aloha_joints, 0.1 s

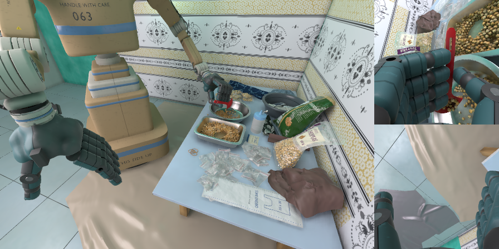R joints 61 6 54 10 -100 -76, 696 -140 218, 1 0 -100, 0 100 0, 156, tips 0 -96 181, 43 93 184, 14 93 184, -14 93 184, -43 93 184. L joints -30 40 93 -150 -17 -142, 370 537 139, 93 7 -35, -28 -48 -83, 6, tips 0 43 181, 43 10 166, 14 10 166, -14 10 166, -43 10 166. Torso joints 222. Camera 1057 17 575, -74 32 -59, 40 92 -1
[-0.521, 0.694, 1.617, -2.619, -0.304, -2.480, 0.04, 0.000, 0.043, 0.181, 0.043, 0.010, 0.166, 0.014, 0.010, 0.166, -0.014, 0.010, 0.166, -0.043, 0.010, 0.166, 1.059, 0.104, 0.951, 0.167, -1.753, -1.325, 1.00, 0.000, -0.096, 0.181, 0.043, 0.093, 0.184, 0.014, 0.093, 0.184, -0.014, 0.093, 0.184, -0.043, 0.093, 0.184, 0.222]

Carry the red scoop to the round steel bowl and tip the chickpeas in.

[-0.502, 0.621, 1.536, -2.608, -0.475, -2.468, 0.02, 0.000, 0.040, 0.181, 0.043, 0.011, 0.166, 0.014, 0.011, 0.166, -0.014, 0.011, 0.166, -0.043, 0.011, 0.166, 1.059, 0.104, 0.951, 0.166, -1.753, -1.325, 1.00, 0.000, -0.096, 0.181, 0.043, 0.093, 0.184, 0.014, 0.093, 0.184, -0.014, 0.093, 0.184, -0.043, 0.093, 0.184, 0.222]
